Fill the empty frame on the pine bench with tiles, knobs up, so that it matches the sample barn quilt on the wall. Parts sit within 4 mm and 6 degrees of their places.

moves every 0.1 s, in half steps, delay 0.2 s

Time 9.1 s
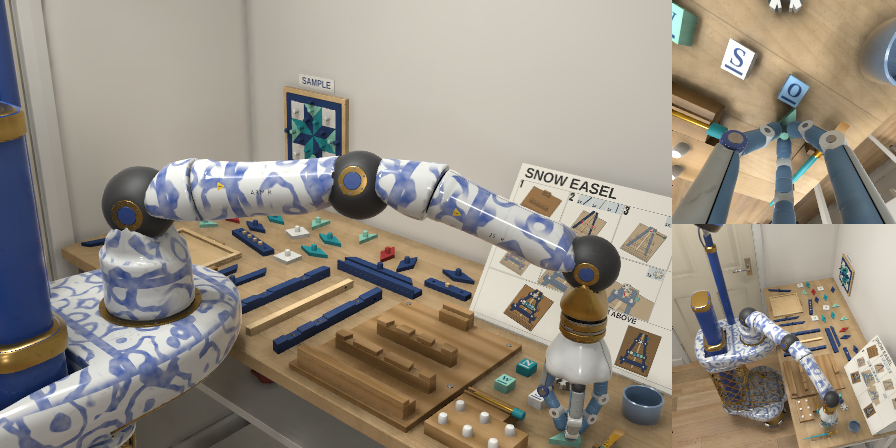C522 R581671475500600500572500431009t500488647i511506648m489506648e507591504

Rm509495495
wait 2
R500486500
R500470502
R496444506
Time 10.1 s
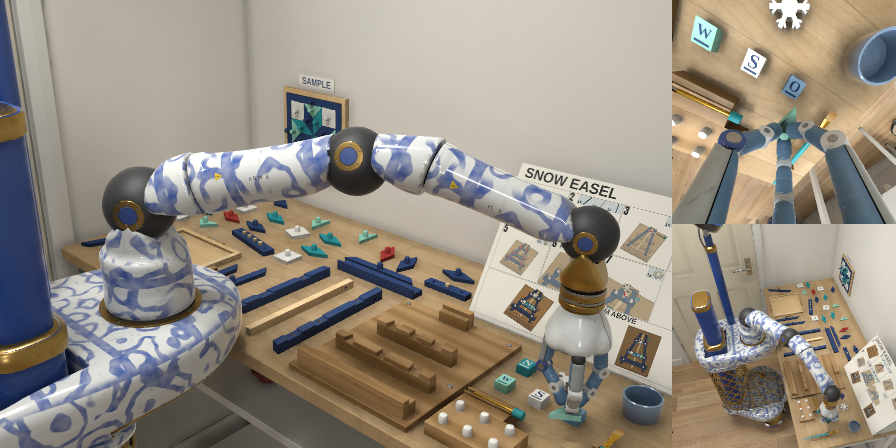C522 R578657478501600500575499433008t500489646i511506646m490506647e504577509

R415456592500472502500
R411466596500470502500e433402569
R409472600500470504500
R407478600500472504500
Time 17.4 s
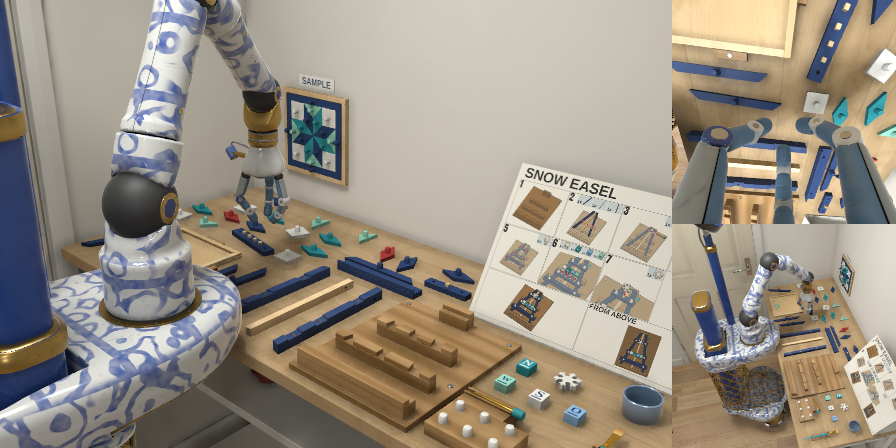C522 R469646615498600500595502532032t500476647i521512647m479511647e443531559

R637512492500540498500
R635516491500540498500
R627522493500538496500
R617528494500534496500
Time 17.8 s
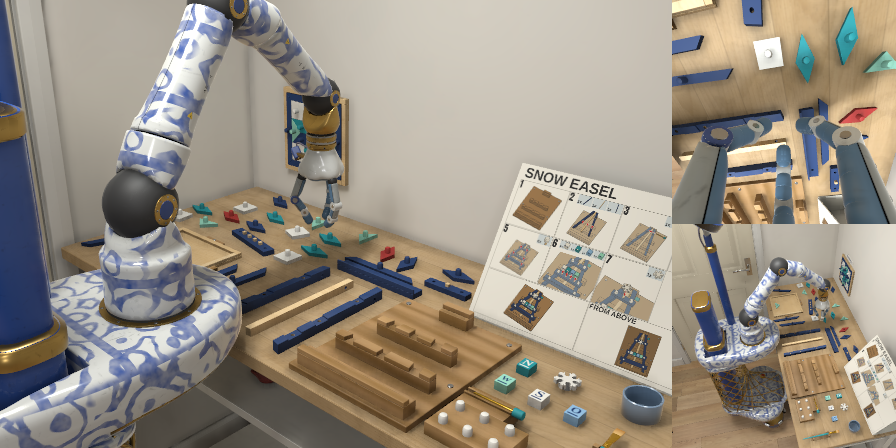C522 R494648614499600500600501507032t500476647i521512647m479511647e452536562

R594534497500528498500
R570536497502522498500
R540530499502512498500
R518524501500506498500
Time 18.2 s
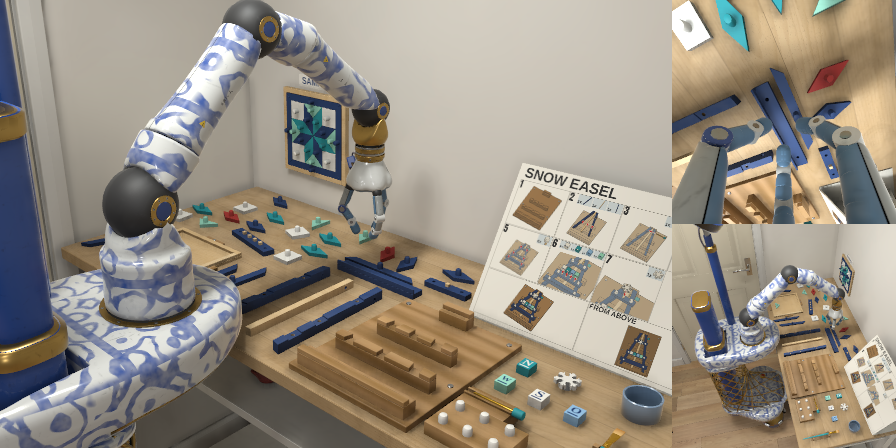C522 R518655613499600500598501483032t500476647i521512647m479511647e466548568

R506514500
hold
hold
hold
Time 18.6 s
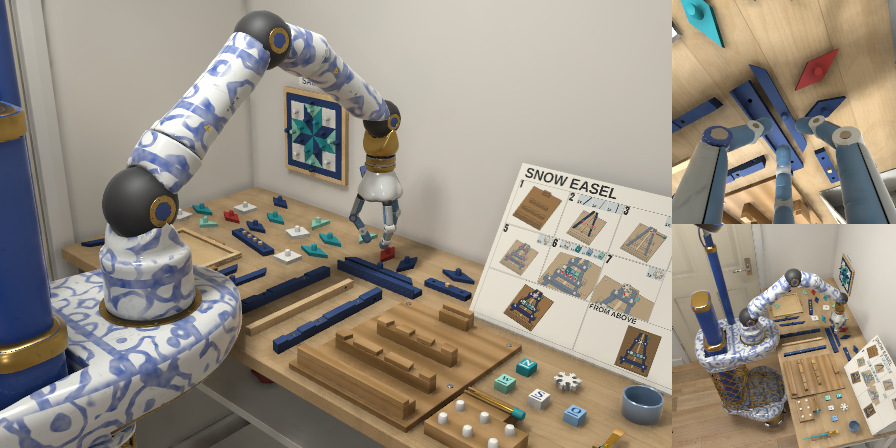C522 R520658613500600499598500480032t500476647i521512647m479511647e468551570

R500514500t500503500i497499500m503499500
R500532498502498500500t500505500i495497500m504498500
R500544498t500505500m504498500
R500546498t500505500i495497500m504498500
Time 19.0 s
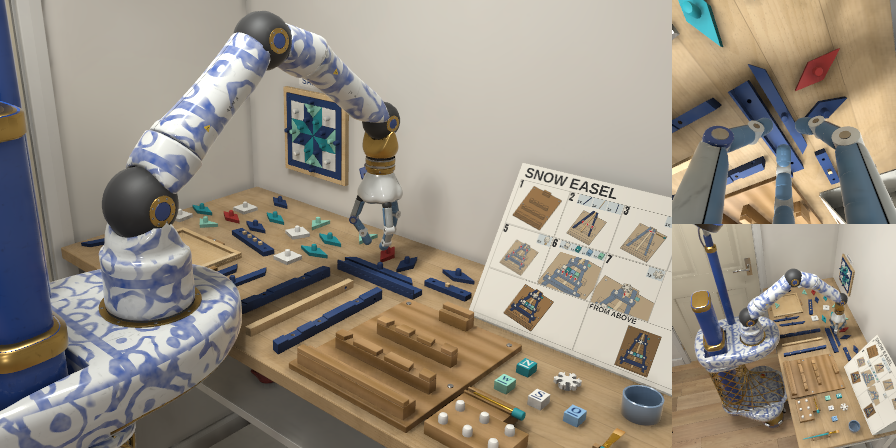C522 R520660613500600500598500480029t500478647i520511647m480511647e468551570

R500542500t500505500i495497500m504498500
R500534498t500505500i495497500m504498500
R502522500t500505500i495497500m505497500
R500514500t500505500i495497500m505497500
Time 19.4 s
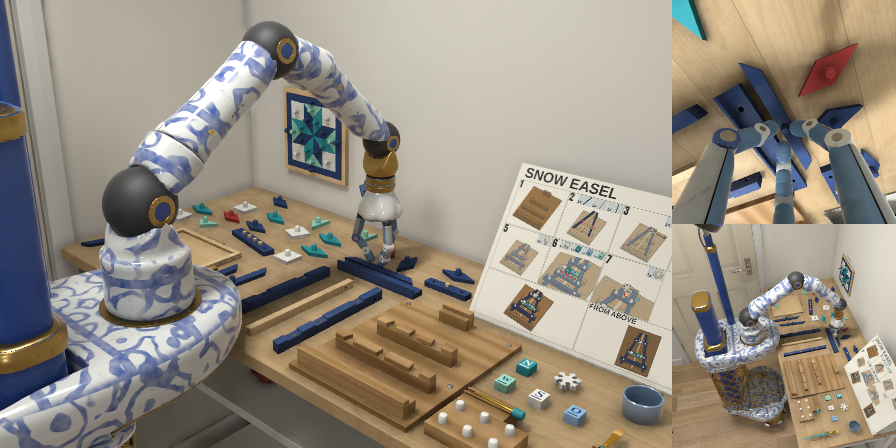C522 R520670613500600500598500481015t500485647i513507647m486508647e471556572

Rt500505500i495497500m505497500
Rt500502499i497498498m503498498
Rt500505497i493496495m507496496
Rt500507495i490495493m509495494
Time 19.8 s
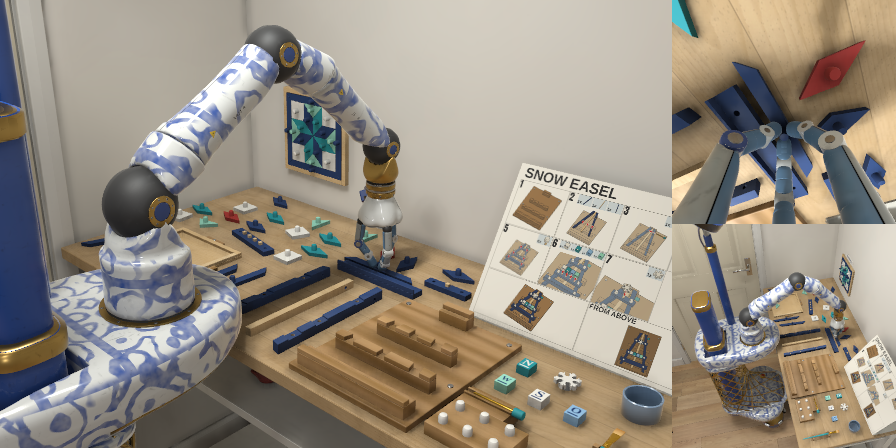C522 R520671613500600500598500481009t500488648i510506648m488507648e472557573

Rt500504497i493497496m506496496
Rt500504498i494497497m506497497
hold
hold
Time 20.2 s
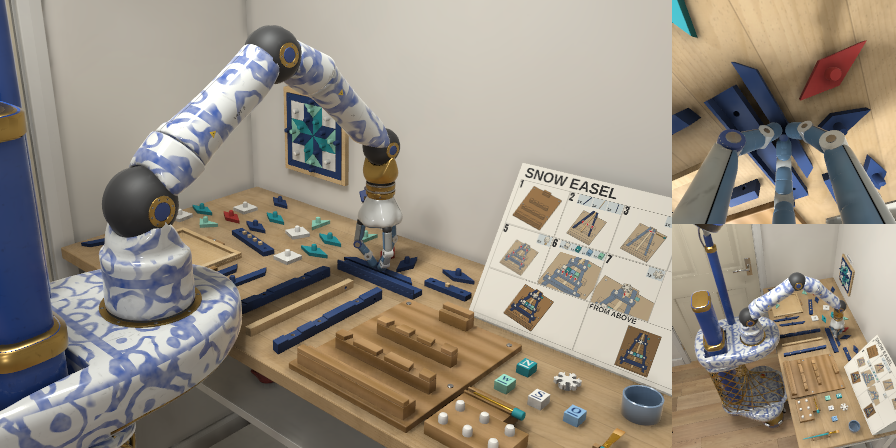C522 R520672613500600500598500481008t500488646i510505647m488506646e472557573

R500486500
R500470500
R496448500500498500500
R484434499500494500500
R450432500500478500500
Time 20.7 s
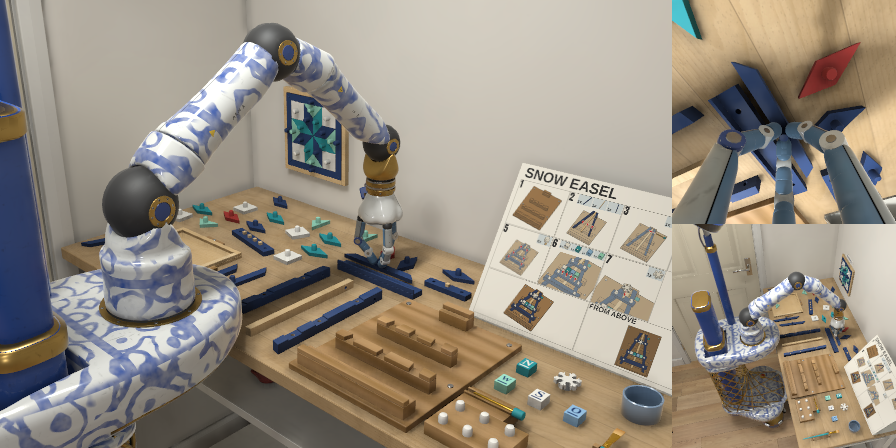C522 R520668613500600501598500481008t500488646i510505647m488507646e470554571

R414440502498460500500t500505497i493496496m507496496
R387456504498448500500t500506497i492496496m508495496
R373470505498440500500i491496495
R367480507498438502500
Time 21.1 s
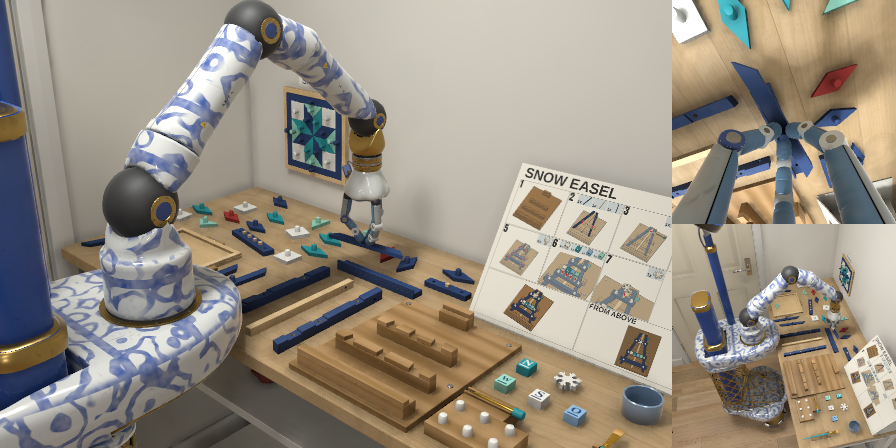C522 R511656613500600501600500496008t500488646i510505647m488507646e463545567

R363486506498436502500
R363494506498436502500i492496496
R363498504498436502500
R363504504498438502500
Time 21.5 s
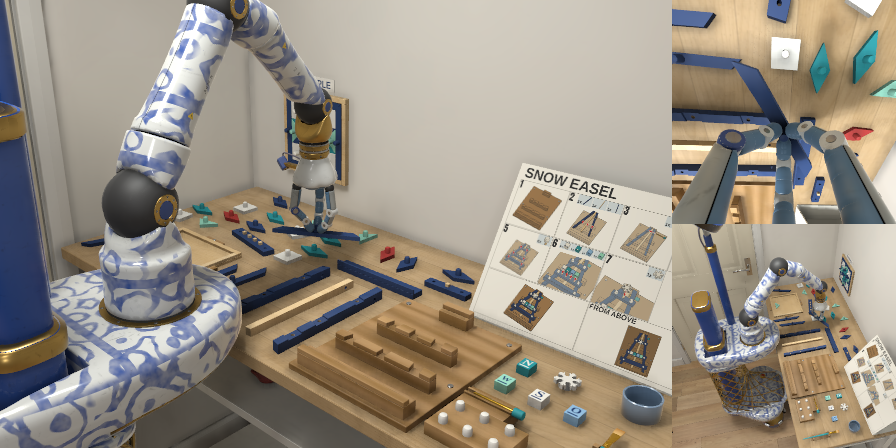C522 R480651614501600501590499544008t500489646i509505646m488506646e448533560

R365508505498438502500
R365514505498438502500
R367520505498438502500i493496496
R375530505500442502500i492496496
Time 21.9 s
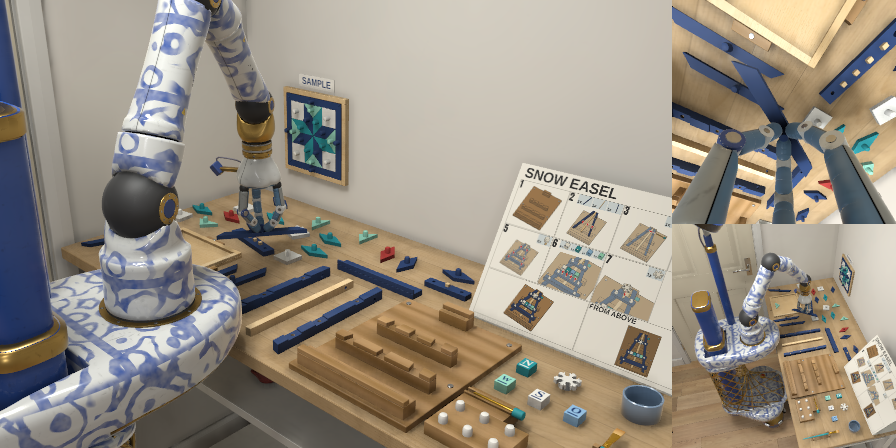C522 R456651614501600500566500575008t500489646i510505646m488506646e441531559

R389540504500448502500
R420548502500464500500i493496496
R452552503500478500500i492496496
R480542501
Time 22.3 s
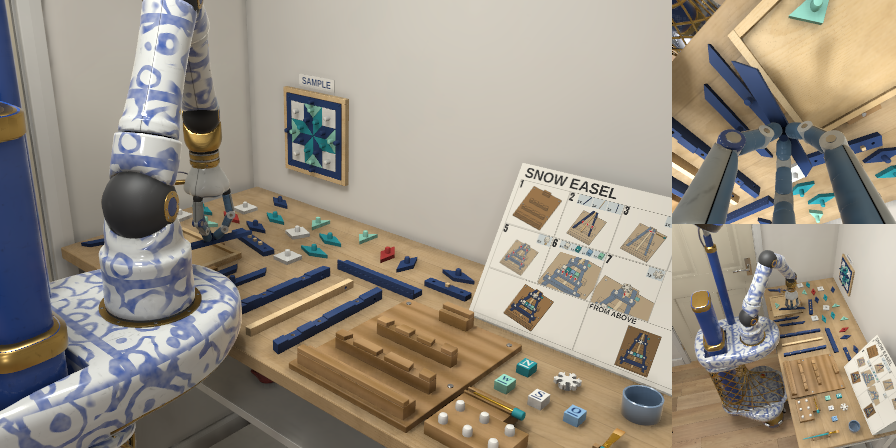C522 R428659615501600499526501597008t500489646i510505646m488506646e432533566

R496528500
R500514498t500505498i493496496m507496496
Rt500504498i494497497m506497497
R500500500
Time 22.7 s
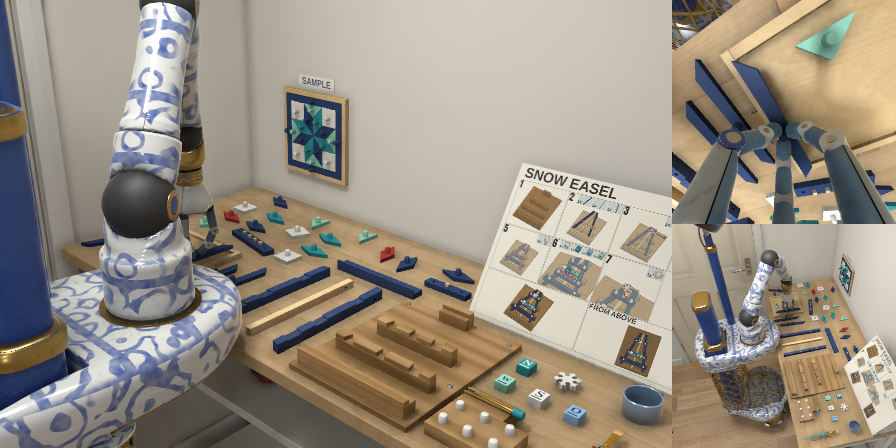C522 R424666615501600499520501598008t500489646i510505647m488506646e431536570

hold
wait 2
R500500500500498500500
R500502498502496500500
R500506498
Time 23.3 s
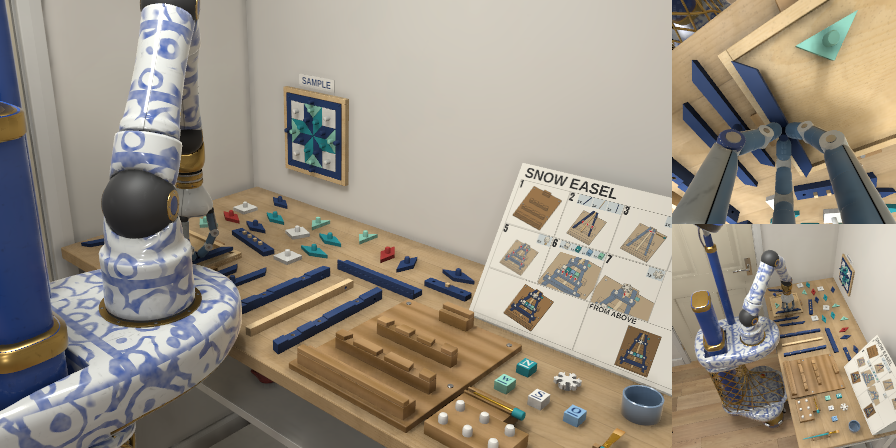C522 R424667615501600499519501598008t500488646i510505647m488506646e431536571

R500508498
R500510498
R500512498
R500510498
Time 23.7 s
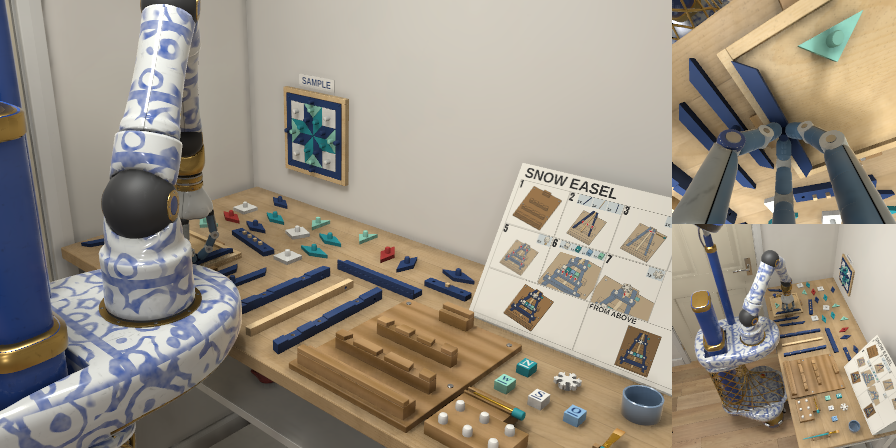C522 R424668615501600500518500598008t500488646i510505647m488506646e431537571

R502506500
hold
R500500500
hold
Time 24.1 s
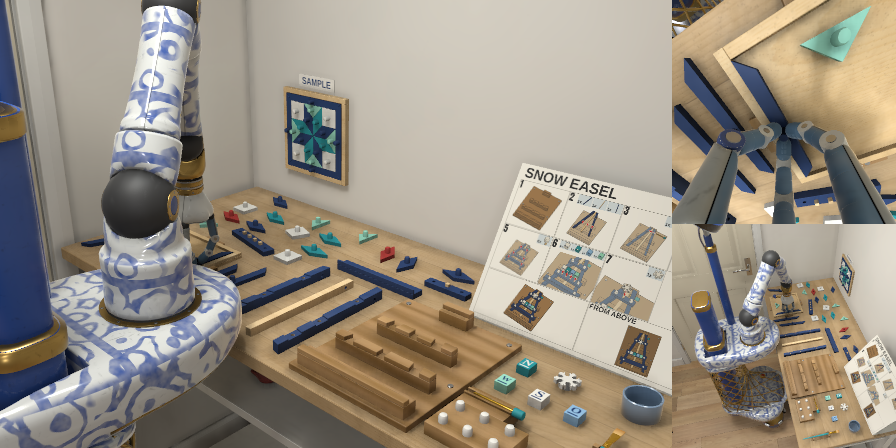C522 R424670614501600500518500598008t500488646i510505647m488506646e431538573

Rt500503499i495498498m505497498
Rt500501499i498499499m502499499
R500502500t500499500i501500500m499500500
Rt500499500i501501500m499501500
Rt500498500i502501500m498501500
Rt500497500i502501500m498502500
R500500498t500494500i505503500m495503500
R500488498t500488501i509505500m490506501
R502472498t500487501m490506501
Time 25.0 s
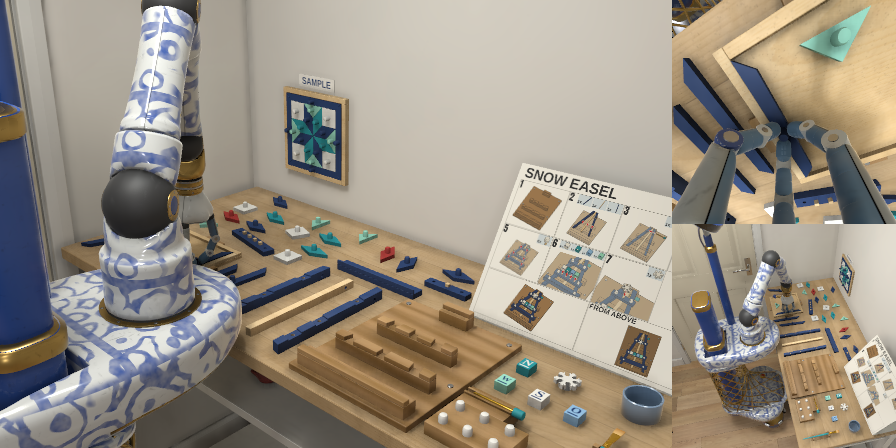C522 R424670614501600500518500598013t500486646i512507647m487507646e431538573

R517450487t500494500i505503500m496503500
R536438470500502500500t500500499
R562450450500506500500t500502500m501499500
R581474435498510500500m501499500
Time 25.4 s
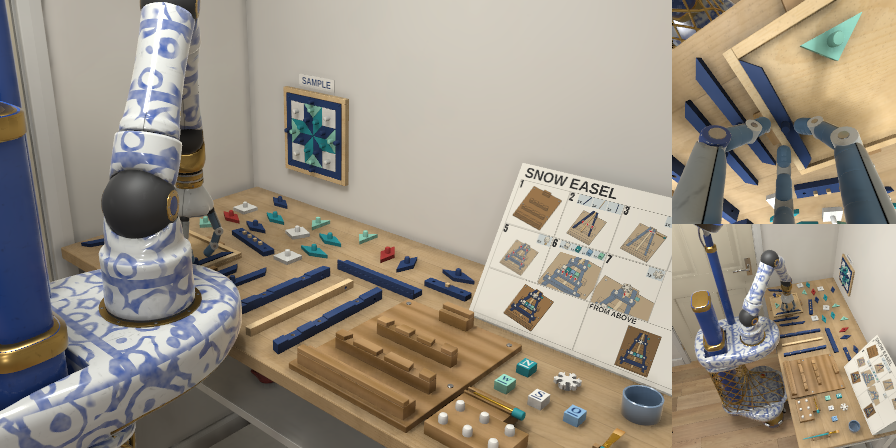C522 R426663613501600500518499598034t500474646i520511647m478513647e433532564

R579500437498508500500
R562518448498506500500
R538524467
R519522483500502500500
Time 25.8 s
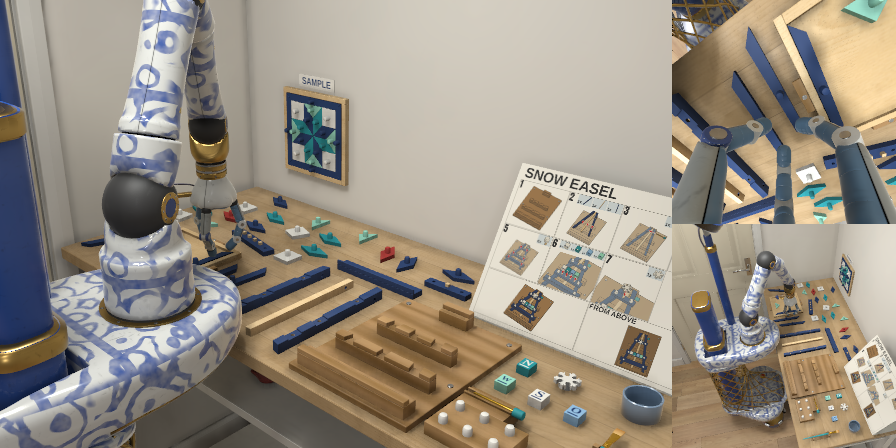C522 R441659601500600500524500597032t500476647i521511647m479512647e439528556

R506514494
hold
hold
hold
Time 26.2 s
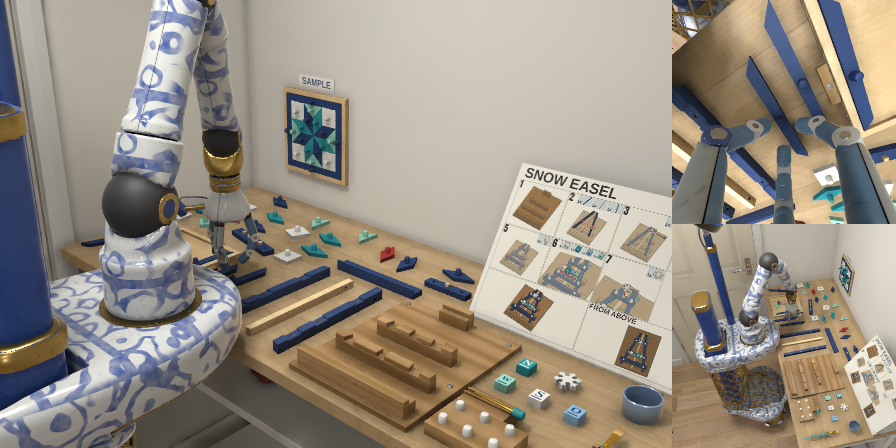C522 R445663597500600500525500597032t500476647i521511647m479512647e440529557

R502516494t500505500i495498500m504498500
R505530490498502500500
R505536492t500505500i495497500m504498500
R502534494t500505500i495497500m504497500
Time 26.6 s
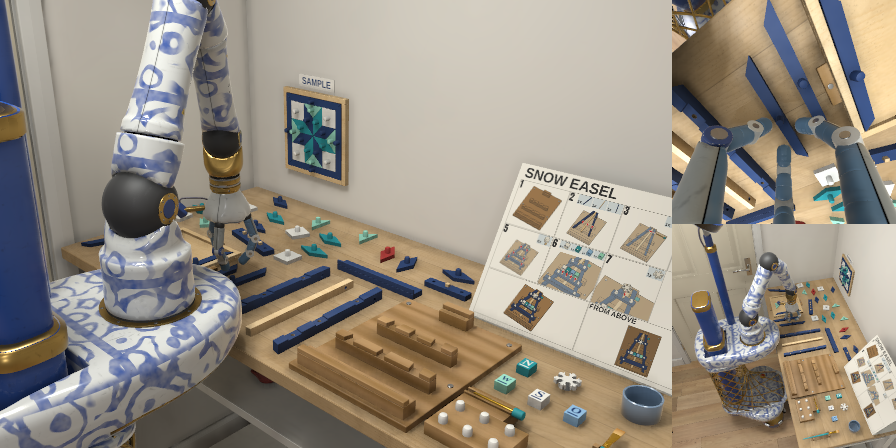C522 R445665597500600500525500597028t500478647i519511647m481511647e441531559

R500524496t500505500i495497500m504497500
R500514500t500505500i495497500m505497500
R500506500t500505500i495497500m505498500
Rt500505500i495497500m505498500
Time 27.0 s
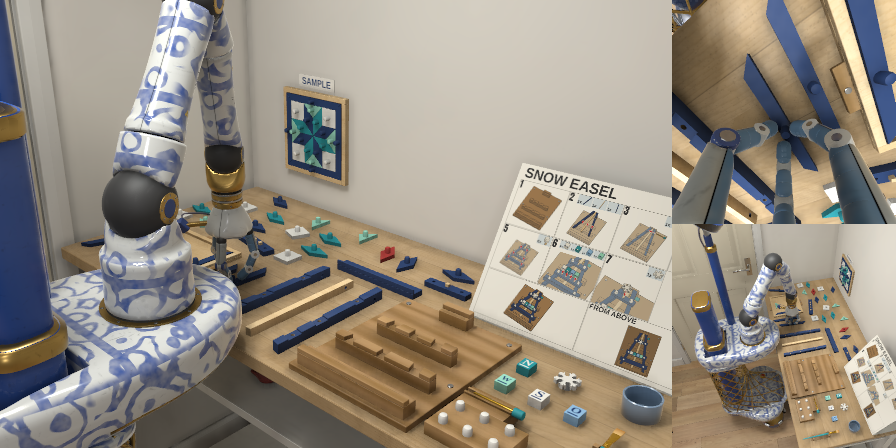C522 R445671596500600499526501597015t500485647i513507647m485508647e442534564

Rt500505500i499499499m503499500
Rt500502499i495497497m504498498
Rt500505496i491495494m508495495
Rt500506496i489494494m509494494
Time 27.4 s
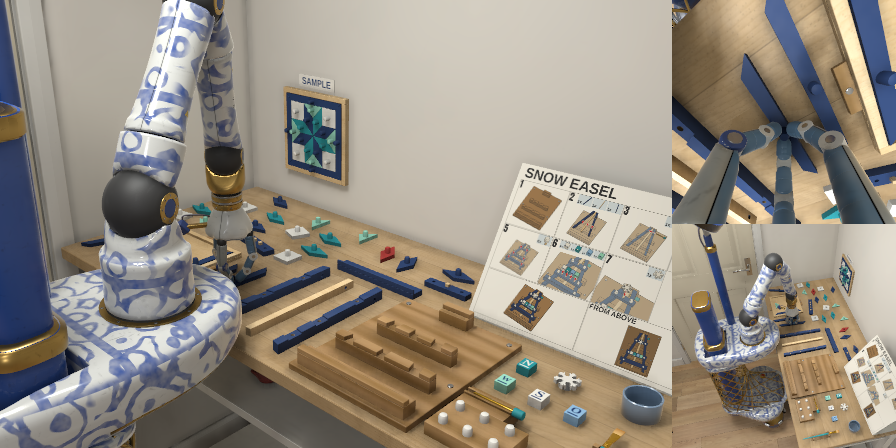C522 R445671596500600499526500597009t500489647i511506647m488507647e442534564

hold
Rm508496496
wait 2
R500486500
R500470500
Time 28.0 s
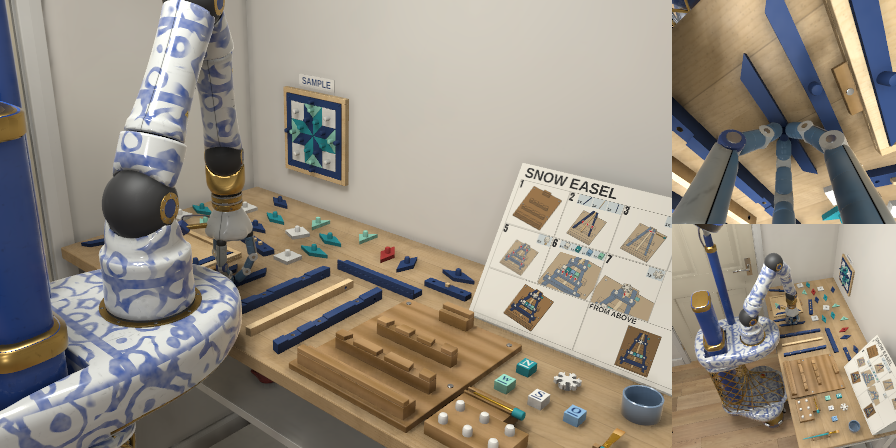C522 R445671596500600499526501597008t500489646i510505647m489506646e442534564

R496448500500496500500
R490434503500490500500
R467438512500470500500
R444452520500450500500
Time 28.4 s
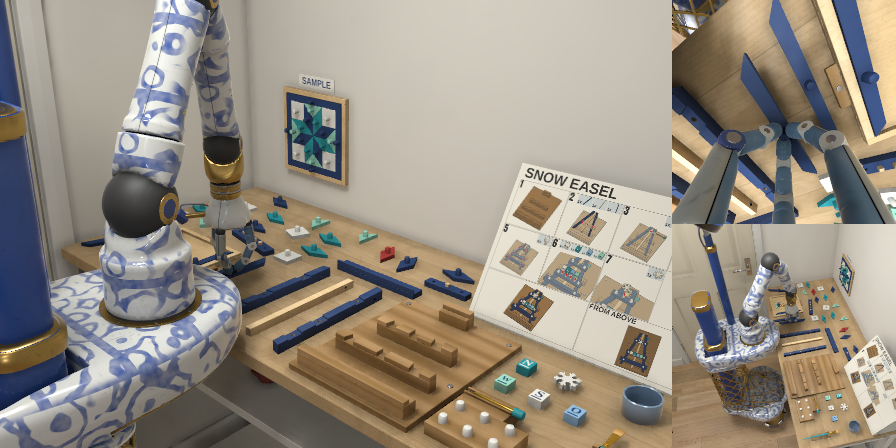C522 R445664596500600500524500597008t500489646i510505647m489506646e441530559

R428468525500438500500
R424478527500434500500
R422486527500432502500
R422492527500430502500
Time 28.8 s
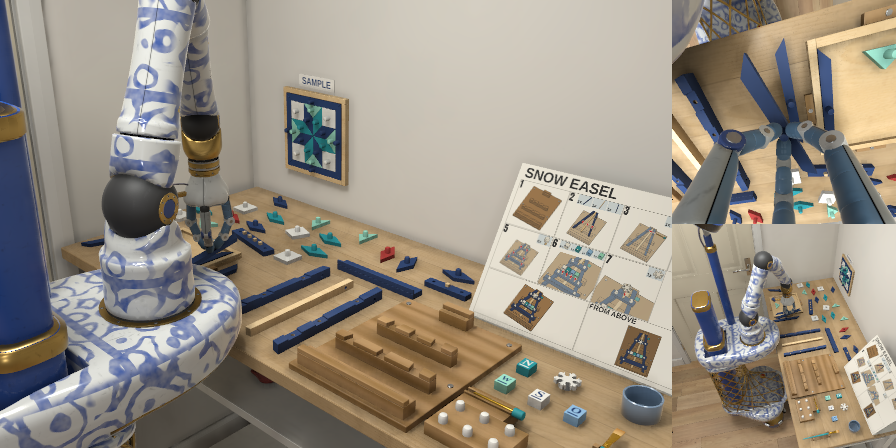C522 R433655600501600500488500599008t500489646i510505647m489506646e436526552

R422496527500430502500i491496495
R422500525500432500500
R422506527500432500500
R424510527500432500500
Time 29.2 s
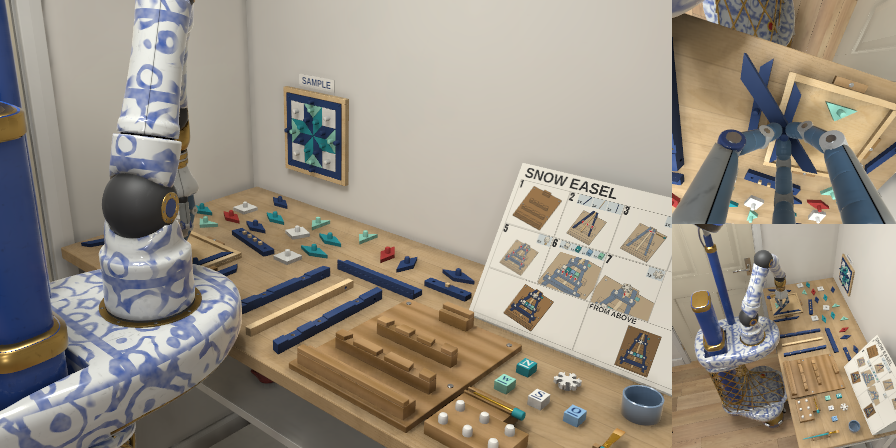C522 R415653606500600500437500577008t500489646i510505647m489506646e433528557

R428516525502436502500
R432520521502440502500
R443528518500450502500
R457532515500462500500
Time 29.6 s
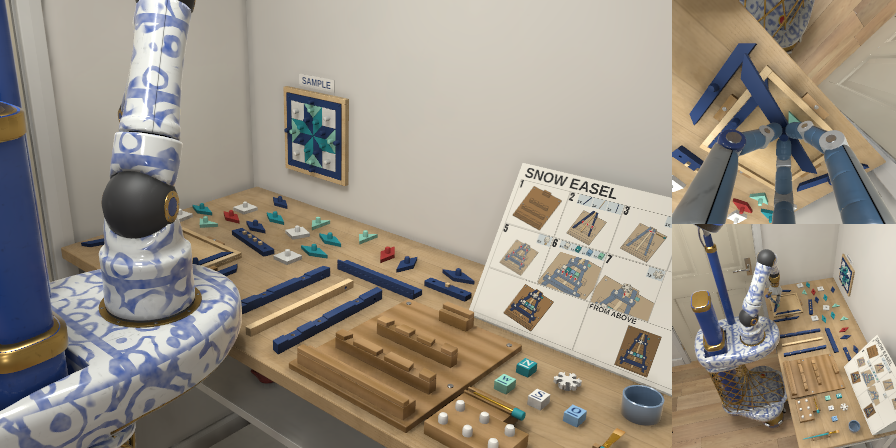C522 R400656611500600500408500540008t500489646i510505647m489506646e431533566

R473530510502476500500
R488522503502488500500
R498512500
R500504500
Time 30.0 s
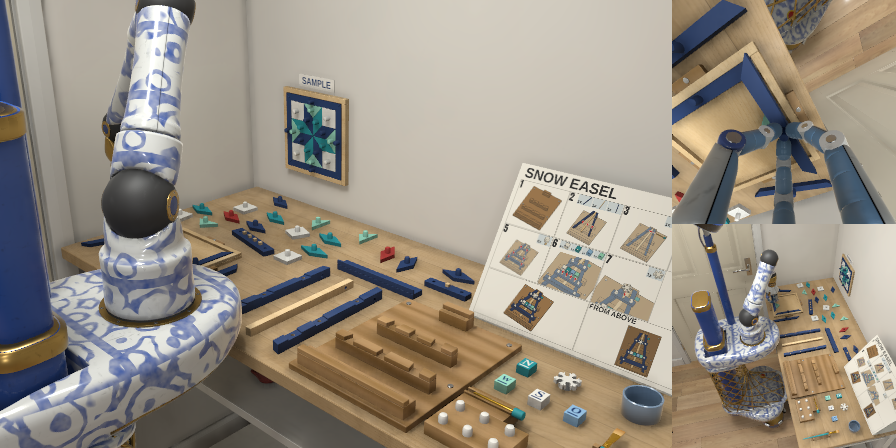C522 R393662613500600500402500521008t500489646i510505647m489506646e429537572

hold
hold
R502502500
R502506502
R504508502502498500500
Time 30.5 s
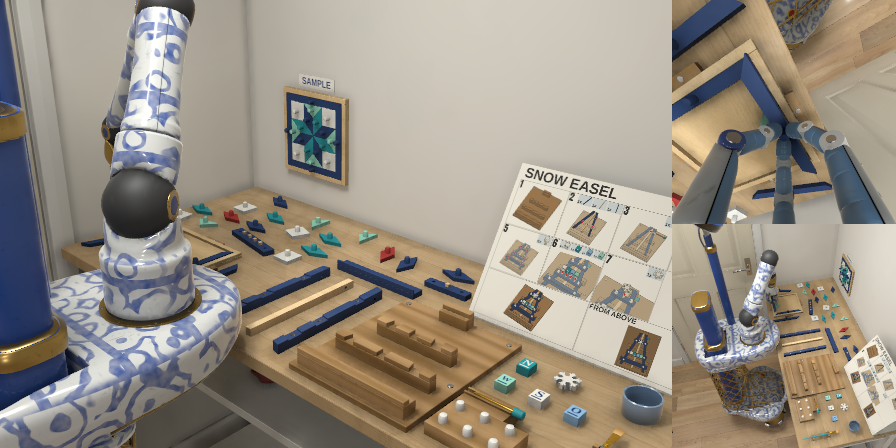C522 R393663613500600500402500521008t500489646i510505647m489506646e428538573

R504510502
R504510500
R502512500
R500512500
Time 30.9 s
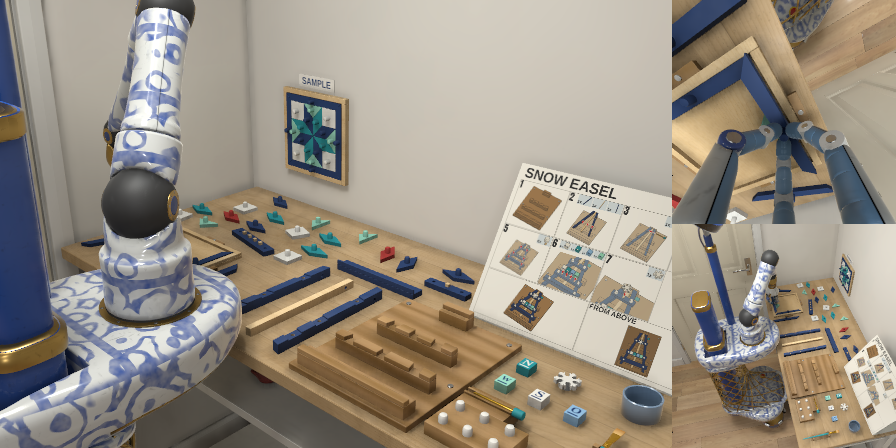C522 R394665613500600501402500520008t500489646i510505647m489506646e428539574

R500512500
R500510500
R500510500
R500510500
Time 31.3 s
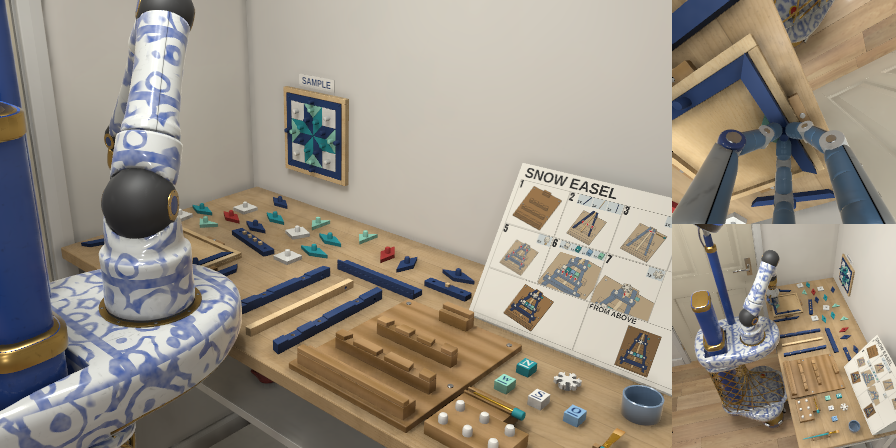C522 R394668613500600501402500520008t500489646i510505647m489506646e428541576

R500512500
hold
hold
hold
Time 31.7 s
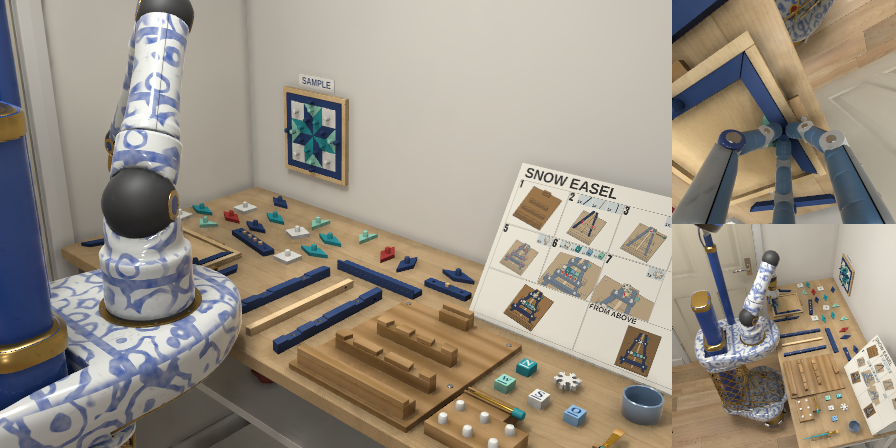C522 R394670613500600501402500520008t500489646i510505647m489506646e427542577

R500502500t500504498i494498497m506497497
Rt500501499i499499499m501499499
Rt500499500i501500500m499500500
Rt500498500i501501500m499501500
Rt500498500i501501500m498501500
R500498500t500497500i502501500m497502500
R500486498t500492500i506504499m493504500
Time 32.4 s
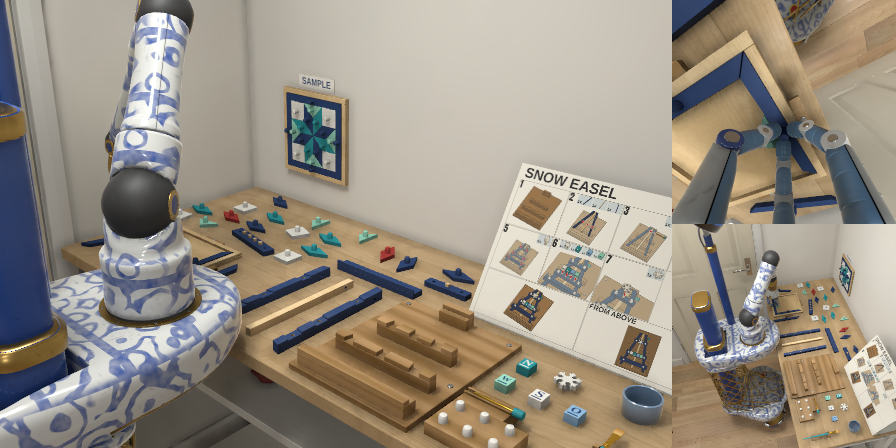C522 R394670613500600501402500520011t500487646i512506647m487507646e427542577

R502470498t500489501i509505500m492505501
R519452491500506500500m494504500
R541440483498514500500t500496500m497502500
R578446467498524500500
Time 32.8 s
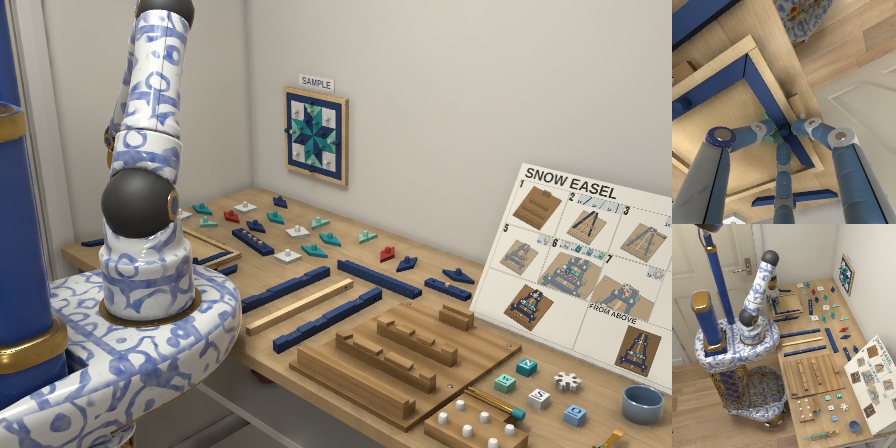C522 R394666613500600501402500520027t500478646i518510646m481511647e428540576

R605464457498532500500
R618488452498536500500
R612504454498534500500
R593516462498528500500
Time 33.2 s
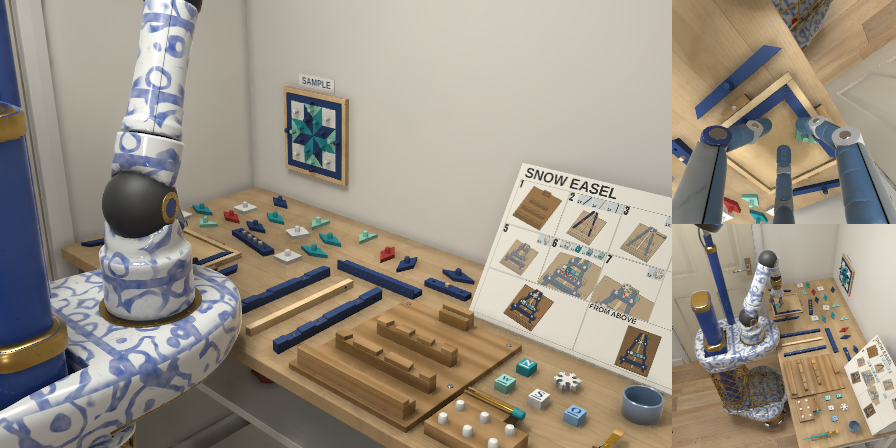C522 R411657606500600501408500538032t500476646i521512647m479512646e435531562

R570524471498522500500
R541526483
R519522491498506498500
R506512496
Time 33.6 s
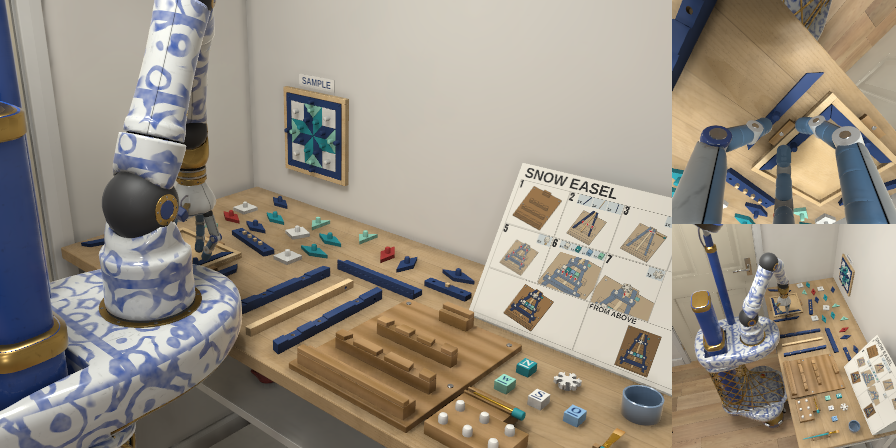C522 R430661599499600500417499555032t500476646i521512647m479512646e442530557

hold
hold
hold
R500514502t500504500i495497499m504498500
R502530504502500500500
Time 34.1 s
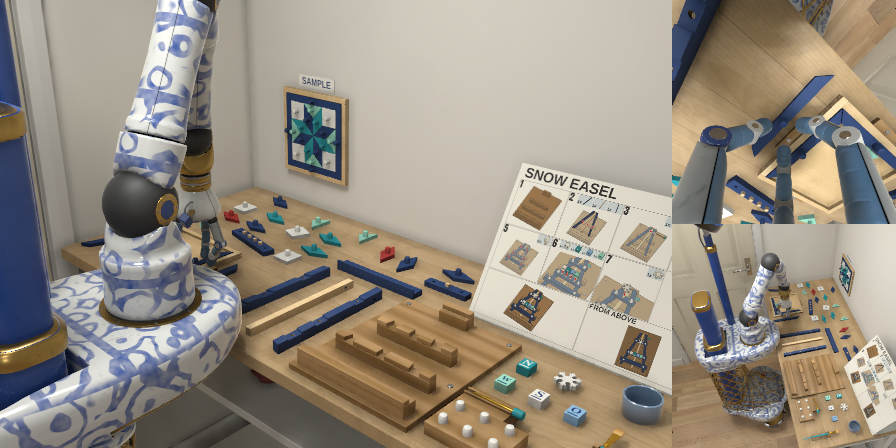C522 R430663599500600499417500556032t500476646i521512647m479512646e442530558

R502538504t500504500i495498500m504498500
R502534502t500504500i496498500m504498500
R502524500t500504500i496498500m504498500
R500514500500502500500t500504500i496498500m504497500
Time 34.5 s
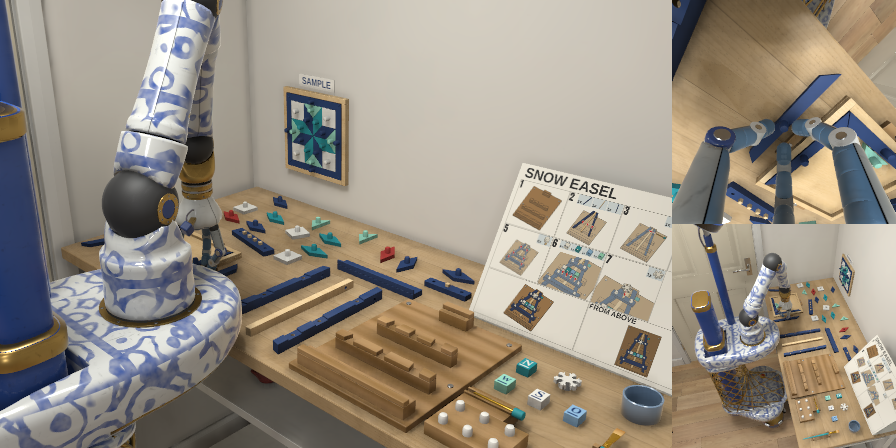C522 R431669599500600500417500556023t500480646i516509646m483510647e442534564

R500506500t500504500i496498500m504497500
Rt500504500i496498500m504497500
Rt500504500i496497500m505498500
Rt500504501i500500499m501500500
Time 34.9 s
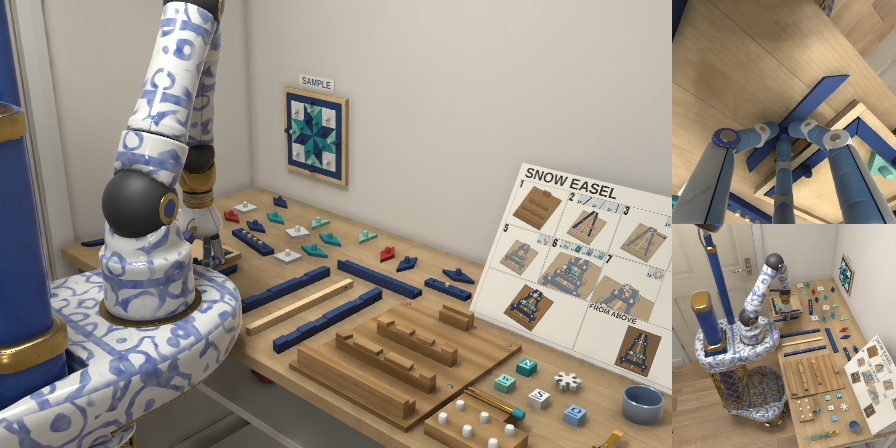C522 R431671599500600500418500557012t500485646i512507647m487507647e442535566

Rt500502500i500500499
Rt500502498i494497497m506497497
Rt500505496i489494495m510494494
Rt500504497i491495496m509495495
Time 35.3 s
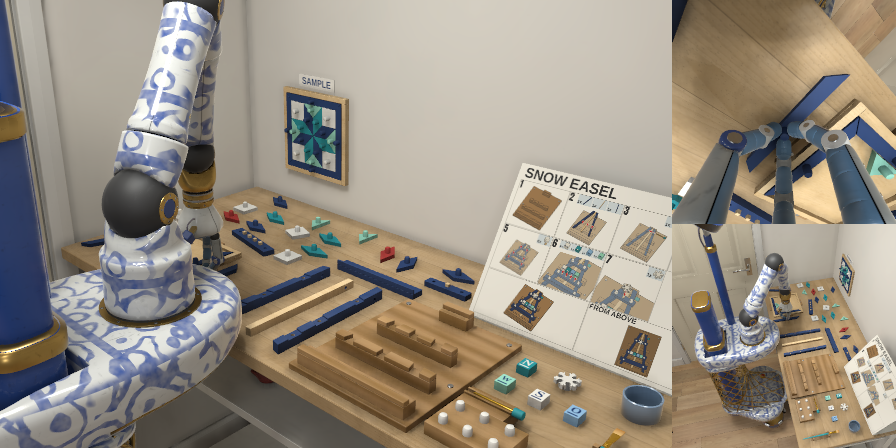C522 R431671599500600500418500557010t500488647i512507647m488507647e442535566

hold
Rt500505498
hold
hold
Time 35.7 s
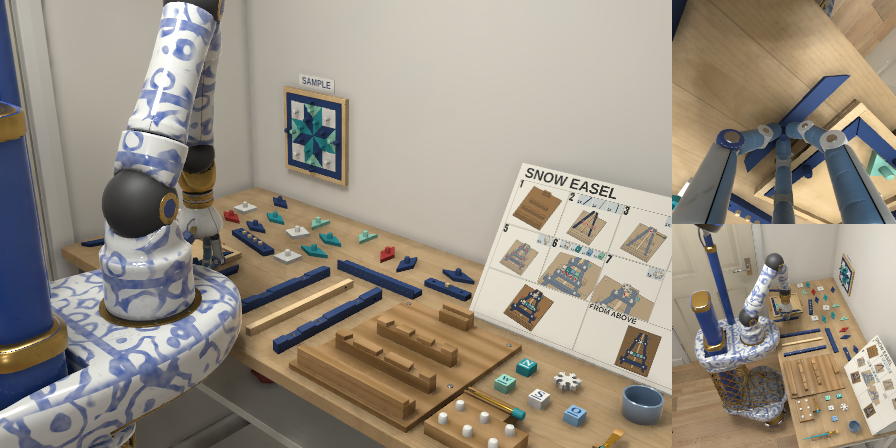C522 R431671599500600500418500557008t500488646i510505646m489506646e442535566

R500486500m509496496
R500468500i491496496
R496446504t500506497
R487432513
